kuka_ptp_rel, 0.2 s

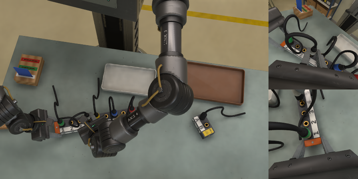R joints 78 12 -105 68 -54 21 32, 538 -34 22, -22 44 -87, 89 45 0, 50. L joints 91 19 -128 79 -30 53 31, 479 85 91, -52 -55 -65, -72 69 0, 20. Torso joints 812. Base. Camera 763 353 1274, -35 -10 -93, -28 96 0

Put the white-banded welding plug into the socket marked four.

R: GRIP(39.9)
L: PTP_REL {A1 -0.26, A2 0.02, A3 -0.01, A4 -0.09, A5 0.21, A6 -0.33, A7 -0.29}
L: GRIP(0.1)
